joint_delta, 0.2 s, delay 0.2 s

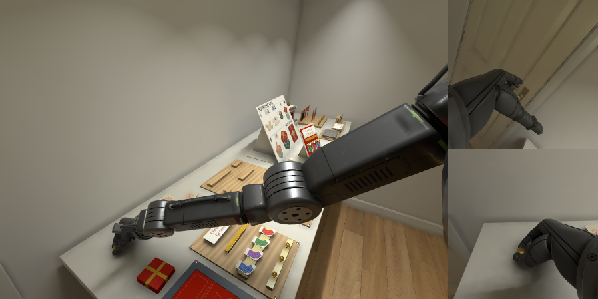R joints 41 -4 -38 36 -8 -27 87, 678 -13 813, 29 49 -82, 88 -47 3, 5, tips 13 25 104, 13 47 105, 6 37 60, -8 34 54, -18 33 48. L joints 5 48 7 144 22 -66 116, 492 261 1223, 74 -61 -27, -64 -77 -1, 81, tips 13 10 103, 18 -89 104, 3 -89 105, -11 -90 102, -24 -88 86. Torso joints 818. Base. Camera 220 170 1296, 49 -77 -42, -84 -55 2

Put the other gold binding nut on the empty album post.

R486558461668565380484495t501507499i501494498m500500498r500500497l500501498 L498500501500500501500500 B500500500
